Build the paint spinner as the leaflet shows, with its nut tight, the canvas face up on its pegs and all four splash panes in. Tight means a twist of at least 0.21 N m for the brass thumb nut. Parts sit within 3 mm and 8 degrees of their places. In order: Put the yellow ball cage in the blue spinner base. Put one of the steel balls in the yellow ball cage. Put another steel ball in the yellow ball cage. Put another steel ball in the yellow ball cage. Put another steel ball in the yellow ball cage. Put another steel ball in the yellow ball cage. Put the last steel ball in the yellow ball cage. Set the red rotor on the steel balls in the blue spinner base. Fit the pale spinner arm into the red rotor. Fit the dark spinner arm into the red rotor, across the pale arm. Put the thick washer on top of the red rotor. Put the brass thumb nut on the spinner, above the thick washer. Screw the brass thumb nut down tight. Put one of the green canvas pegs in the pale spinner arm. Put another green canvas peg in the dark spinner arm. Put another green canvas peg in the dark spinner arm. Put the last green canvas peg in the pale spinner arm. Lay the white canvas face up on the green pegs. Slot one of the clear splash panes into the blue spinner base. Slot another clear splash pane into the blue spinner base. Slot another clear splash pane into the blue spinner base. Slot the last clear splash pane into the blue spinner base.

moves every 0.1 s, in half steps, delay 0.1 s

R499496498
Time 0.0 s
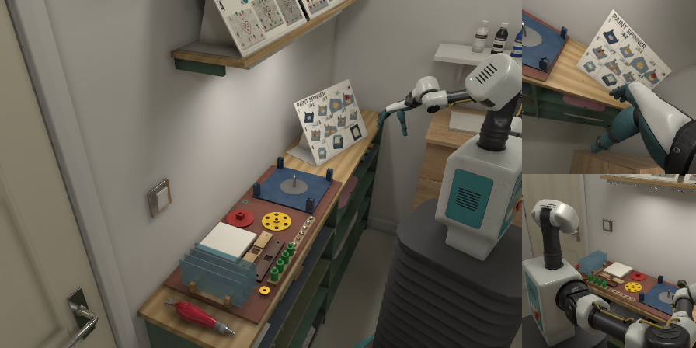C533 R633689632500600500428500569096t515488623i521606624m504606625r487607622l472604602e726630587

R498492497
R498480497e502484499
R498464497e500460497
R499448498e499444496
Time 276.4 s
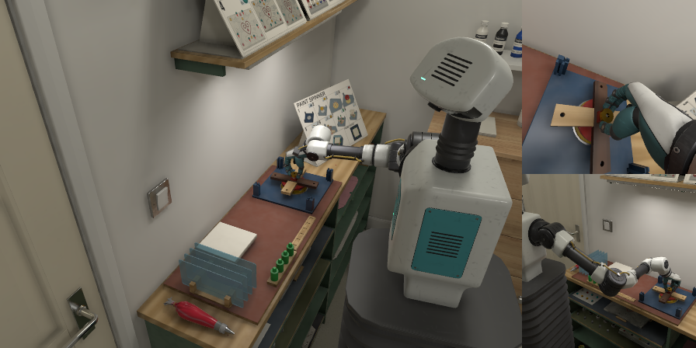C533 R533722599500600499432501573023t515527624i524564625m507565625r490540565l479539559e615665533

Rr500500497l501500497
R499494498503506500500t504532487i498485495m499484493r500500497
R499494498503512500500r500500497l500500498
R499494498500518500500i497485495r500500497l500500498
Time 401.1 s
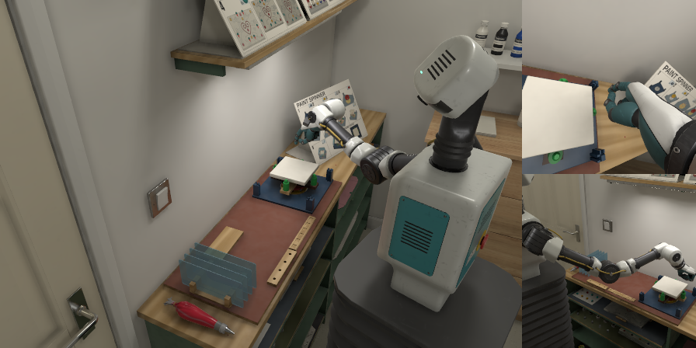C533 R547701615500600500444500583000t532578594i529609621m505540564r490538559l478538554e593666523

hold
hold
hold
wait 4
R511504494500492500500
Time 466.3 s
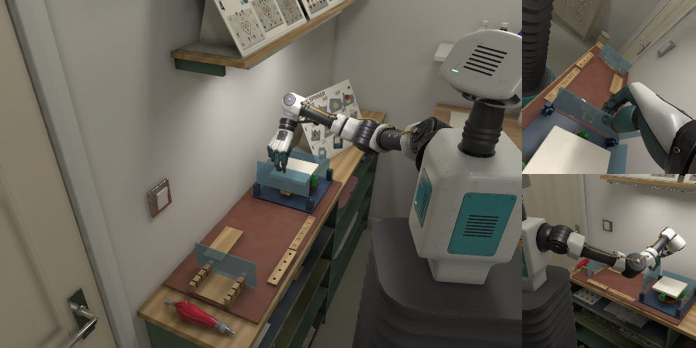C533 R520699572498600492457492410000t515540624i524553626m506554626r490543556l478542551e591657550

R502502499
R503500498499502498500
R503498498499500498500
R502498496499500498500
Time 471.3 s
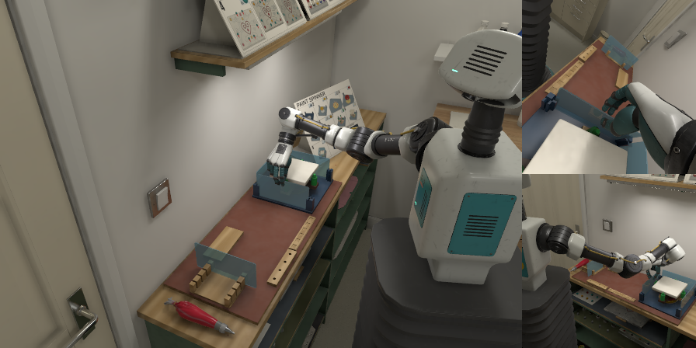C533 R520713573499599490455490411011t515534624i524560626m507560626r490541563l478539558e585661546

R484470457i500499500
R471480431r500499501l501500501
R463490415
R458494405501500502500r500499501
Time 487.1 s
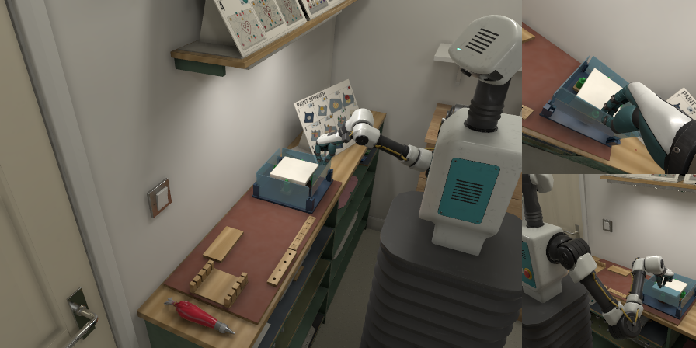C533 R558700586491600503412491546000t515539624i524552626m507553626r490543556l478542551e655686553

R499500498
R499504498
R500508497
R499510496
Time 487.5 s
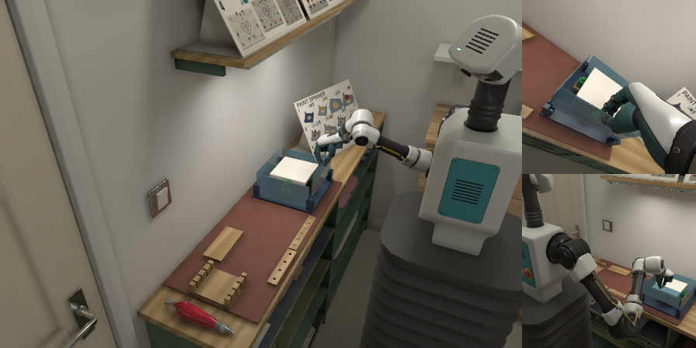C533 R558701586491600503412491546000t515539624i524552626m507553626r490543556l478542551e655686553

R498508497
R499508498
R499508498
R499510498
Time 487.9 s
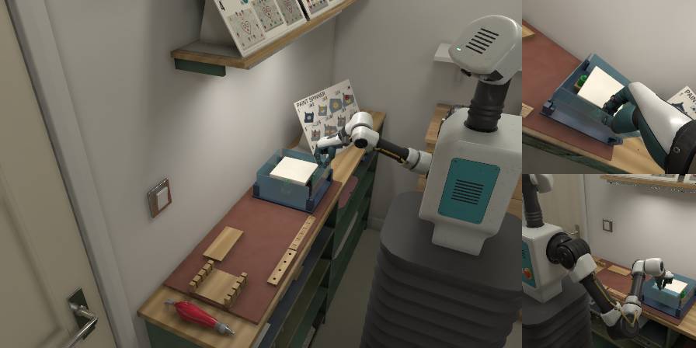C533 R559704586491600503412491546000t515539624i524552626m507553626r490543556l478542551e655687551

R499510498
R500508497
R499508496
R498508497
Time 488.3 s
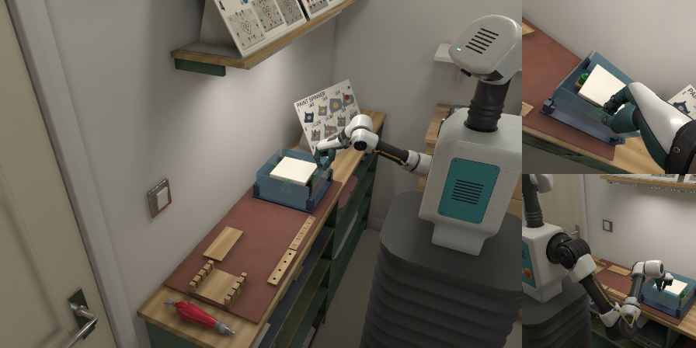C533 R559706586491600503412491546000t515539624i524552626m507553626r490543556l478542551e655688550

R499508498
R499508498
R499510498
R499510498
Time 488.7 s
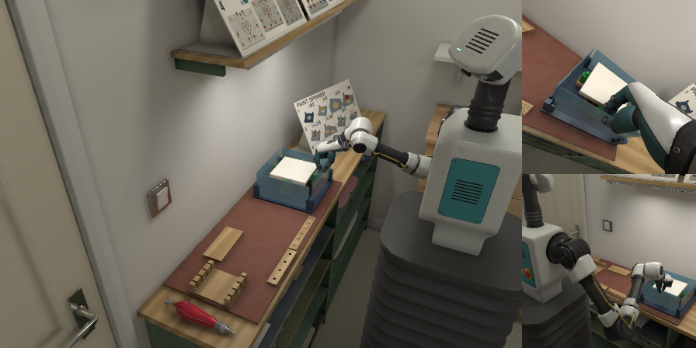C533 R559709586491600503412491546000t515539624i524552626m507553626r490543556l478542551e655690548

R499508498
R498508497
R498508497
R500508497
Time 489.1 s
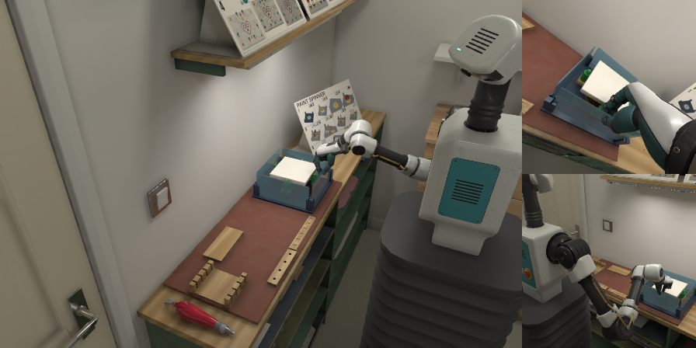C533 R558711586491600503412491546000t515539624i524552626m507553626r490543556l478542551e655691546

R500508497
R499508498
R499506498
hold
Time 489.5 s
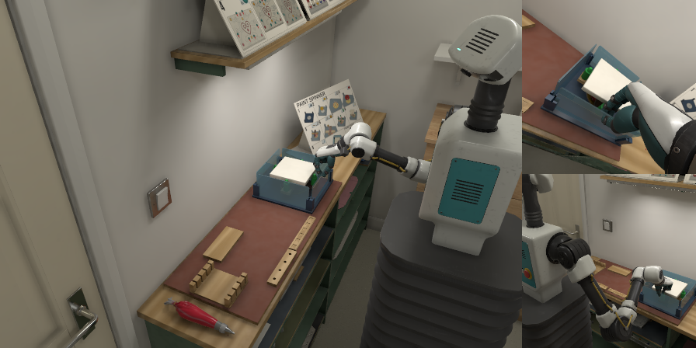C533 R558714586491600503412491546000t515539624i524552626m507553626r490543556l478542551e655692545

hold
Rt501508497i499495498m499496498
Rt500503499i500498499m500499499
Rt500499500i500501500m500501500
Rt500497500i500504500m500503500
Rt500495500i500505500m500505500
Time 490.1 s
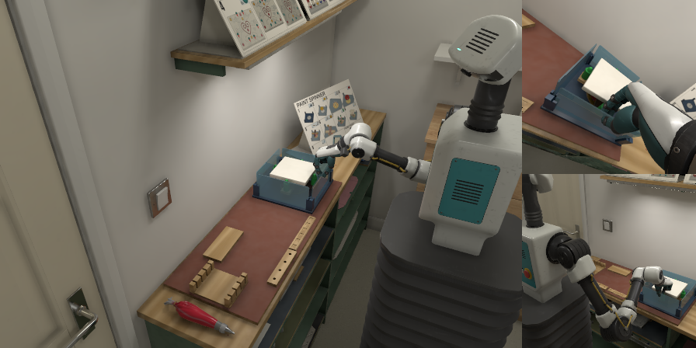C533 R559714586491600503412491546000t515538624i524553626m507554625r490543556l478542551e655692545

Rt500495500i500507500m500506500r500498504l500498504
Rt500499500i500504500m500504500r500499504l500499503
Rm500501500r500498506l501498506
R498496497r500500504l501500503
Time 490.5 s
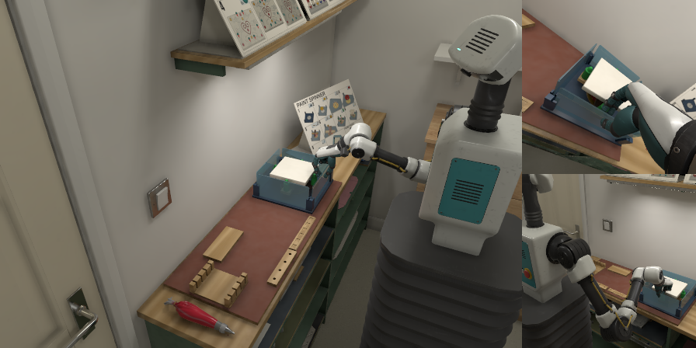C533 R559714586491600503412491546012t515533624i524560626m507560625r490542559l478540553e655692545

R498482497r500500503l500500503
R496466501r500500502l500500502
R486460518r500500502
R473464540499500496500r500500502
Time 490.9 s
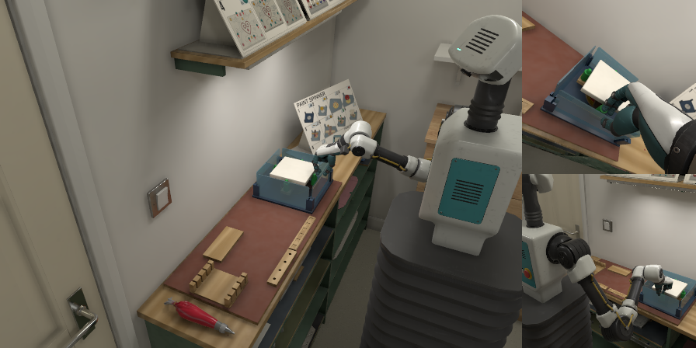C533 R558711586491600503412491546010t515534624i524560626m507559625r490541563l478540558e655691547

R458472563498498494500l501500501
R448478577498498494500r500499501
R446480581499498496500
R449480574499498496500l500499501
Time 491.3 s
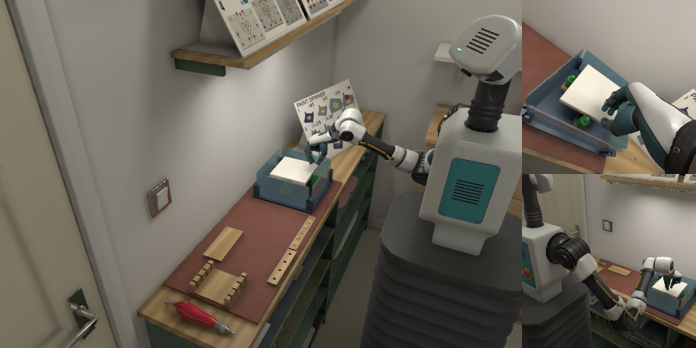C533 R551705599494600502411494545010t515534624i524560626m507559625r490541565l479540559e641688553

R457482565499498496500
R462484555
R470486546502500496500
R474488538502500496500
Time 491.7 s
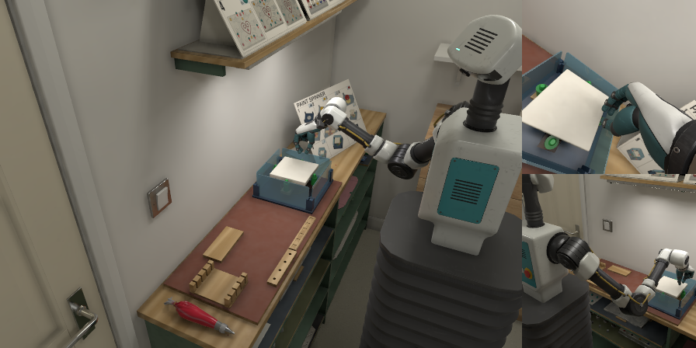C533 R541702613498600500410498544010t515534624i524560626m507559625r490540566l478539560e623682557

R480490529
R486492521502500499500
R495492509
hold
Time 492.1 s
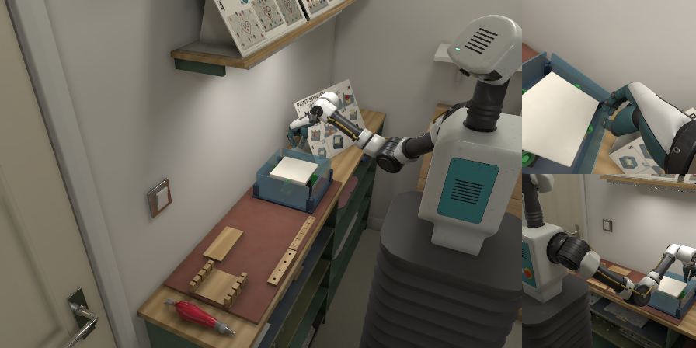C533 R536701620500600500410500544010t515534624i524560626m507559625r490540566l478539560e614678559

R500496497
hold
hold
hold
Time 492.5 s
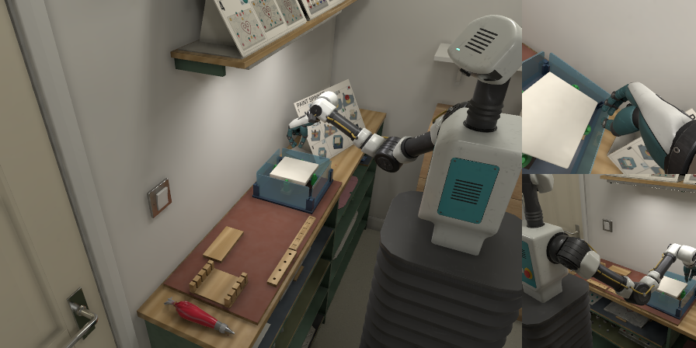C533 R536701621500600500410500544010t515534624i524560626m507559625r490540566l478539560e613677559

hold
R502496496
R503494495
hold
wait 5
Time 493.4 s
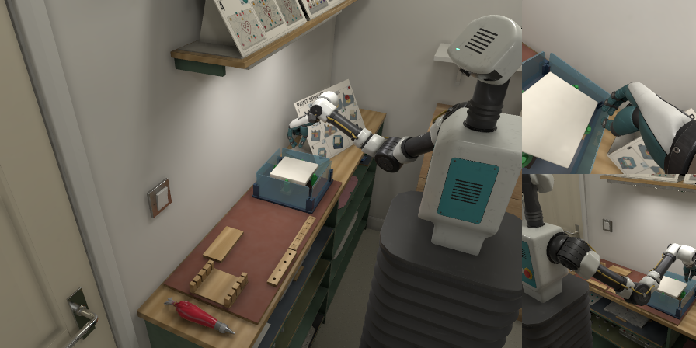C533 R536701621500600500410500544010t515534624i524560626m507559625r490540566l478539560e613677559

R514492492t500488500i500511500m500512500
R526486485t500480500i499519500m500520500
R539480479i499517500
R547474476
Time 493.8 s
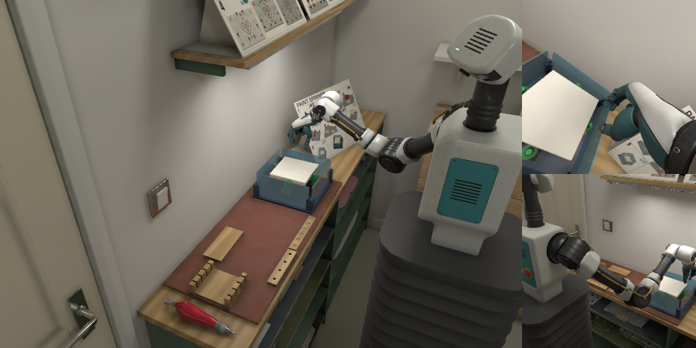C533 R540699619500600501410500544039t515520625i524574626m507574625r490540566l478539560e617678559

R555474472i500503500
R555474472
R549476474
R540478476
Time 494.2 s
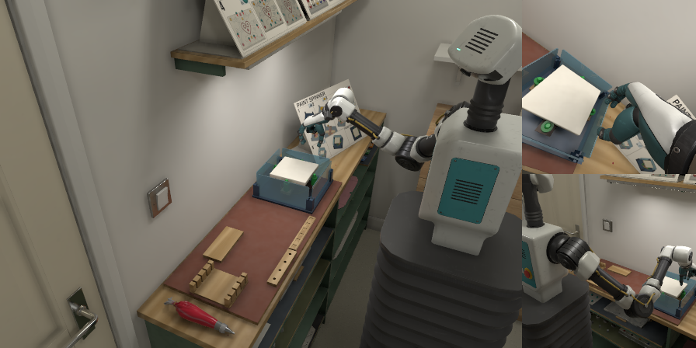C533 R551695614500600501410499544050t515514624i523579626m507579625r490540566l478539560e632679563

R531484481
R522486485
R511492491
hold
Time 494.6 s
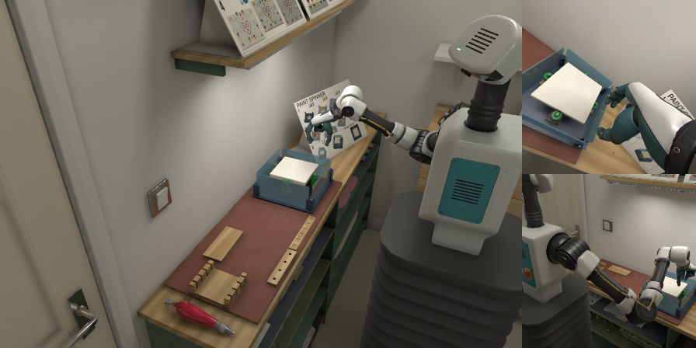C533 R557692611500600501410499544050t515514624i523579626m507579625r490540566l478539560e644675566

hold
R499496498
hold
hold
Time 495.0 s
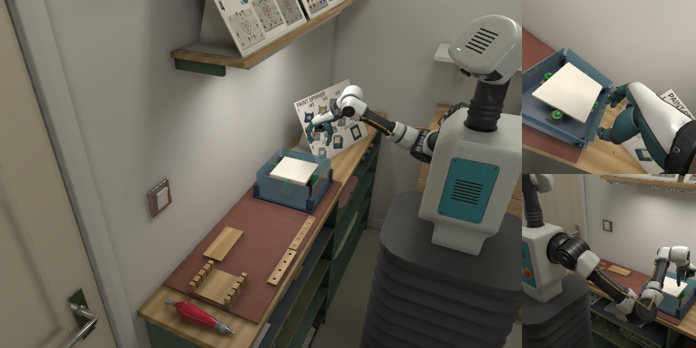C533 R557692611500600500410500544050t515514624i523579626m507579625r490540566l478539560e645674567

hold
hold
hold
hold
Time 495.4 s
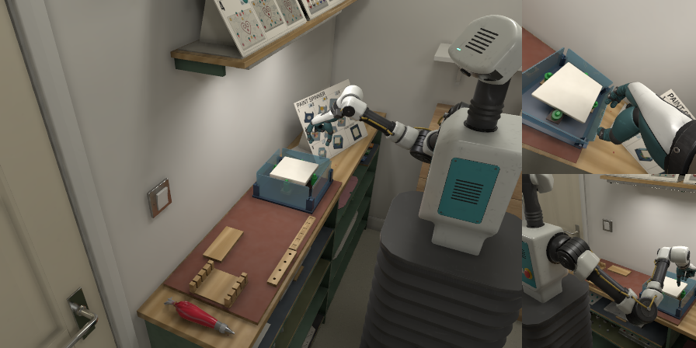C533 R557692611500600500410500544050t515514624i523579626m507579625r490540566l478539560e645674567

hold
hold
hold
hold
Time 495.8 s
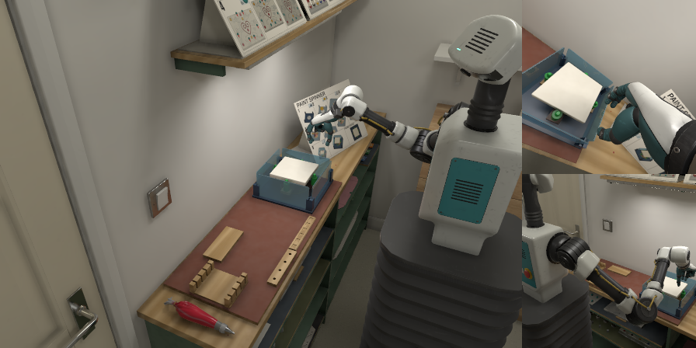C533 R557692611500600500410500544050t515514624i523579626m507579625r490540566l478539560e645674567

done
